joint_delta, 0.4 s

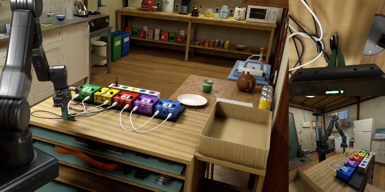R joints -32 41 107 -11 32 106, 445 143 17, 5 -9 -99, -90 -44 -1, 3. Torso joints 449. Base. Camera -536 -970 720, 77 52 -37, 57 -82 5

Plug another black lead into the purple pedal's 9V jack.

R501500506502496498498 B500500500
